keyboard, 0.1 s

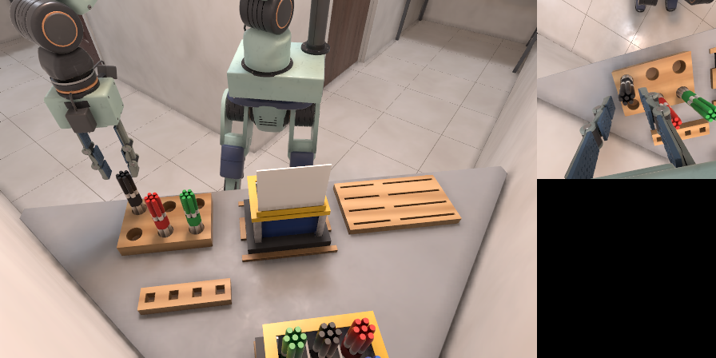R -306 450 454, 0 100 0, 99 0 12, 44. Base. Camera 625, 0 73 68, 100 0 0

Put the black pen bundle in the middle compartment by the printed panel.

> f5
